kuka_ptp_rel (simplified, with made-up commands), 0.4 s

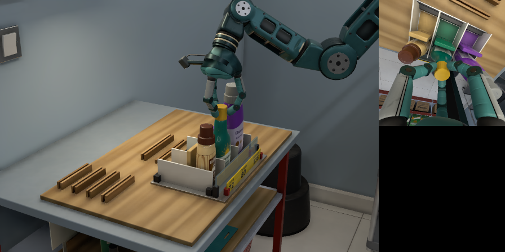R joints 11 28 93 32 -97 133, 553 -33 1053, -1 -3 -100, -68 -74 2, 26, tips 0 -20 152, 18 10 153, -20 12 152. Torso joints 827. Base. Camera 734 1192 1519, -8 -92 -38, -100 8 0

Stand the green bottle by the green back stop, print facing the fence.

PTP_REL {A1 0.02, A2 -0.03, A3 0.08, A4 0.02, A5 -0.04, A6 0.01}
GRIP(42.6)
SET_thumb({thumb_x 0.0, thumb_y -15.7, thumb_z 3.0})
SET_index({index_x 13.6, index_y 7.0, index_z 4.1})
SET_middle({middle_x -14.6, middle_y 7.0, middle_z 4.1})
